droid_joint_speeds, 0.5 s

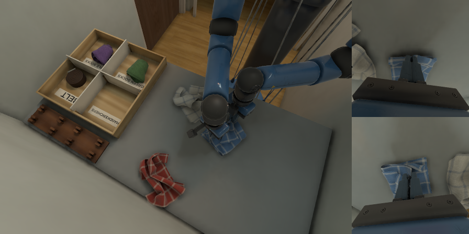R joints -19 3 95 9 -96 -138, 431 -55 53, -2 16 -99, -36 -92 -14, 9. L joints -49 -3 102 -9 -98 26, 330 -15 53, 12 10 -99, 36 92 13, 4. Torso joints 721. Base. Camera 665 -63 731, -30 -22 -93, -50 87 -4

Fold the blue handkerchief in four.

[0.05, 0.02, -0.04, 0.00, 0.01, -0.09, 0.95, 0.01, 0.06, -0.07, 0.04, 0.02, 0.04, 0.93, 0.000, 0.000, 0.000, 0.000]
